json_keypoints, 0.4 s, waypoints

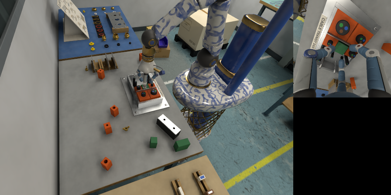R 414 -5 103, 2 4 -100, 100 2 2, 44, tips 0 -29 146, 27 14 147, -27 14 146. Base. Camera 653 561 705, -26 -59 -77, -94 33 7
{"arm": {"points": [411.9, -9.5, 223.1, 382.7, -5.2, 102.5, 446.3, -4.1, 103.9], "thumb": [0.0, -28.7, 146.2], "index": [27.1, 14.0, 146.5], "middle": [-26.9, 13.7, 146.1]}, "base": [0.0, 0.0, 0.000]}

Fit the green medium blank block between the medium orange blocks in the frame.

{"arm": {"points": [412.0, -9.5, 240.1, 376.7, -5.2, 119.4, 452.3, -3.9, 121.1], "thumb": [0.0, -35.2, 146.2], "index": [31.1, 17.0, 146.5], "middle": [-30.9, 16.8, 146.1]}, "base": [0.1, 0.1, 0.000]}
